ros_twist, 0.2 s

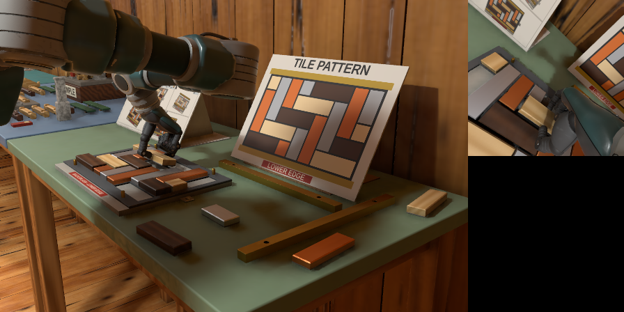R 526 9 882, -23 8 -97, 89 -38 -24, 19, tips 17 23 107, 17 69 108, 7 45 63, -10 42 56, -22 41 51. Base. Camera -379 -698 1232, 84 46 -29, 47 -88 -2

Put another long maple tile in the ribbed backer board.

twist: {linear: {x: -0.001, y: -0.002, z: -0.036}, angular: {x: 0.00, y: 0.00, z: 0.00}}
gripper: {position: 0.004}
thumb: {thumb_x: 0.001, thumb_y: 0.005, thumb_z: 0.000}
index: {index_x: -0.005, index_y: 0.000, index_z: 0.004}
middle: {middle_x: 0.000, middle_y: 0.000, middle_z: 0.000}
ring: {ring_x: 0.002, ring_y: 0.005, ring_z: -0.003}
little: {little_x: 0.000, little_y: 0.000, little_z: 0.000}
cmd_vel: {linear: {x: 0.000, y: 0.000}, angular: {z: 0.00}}
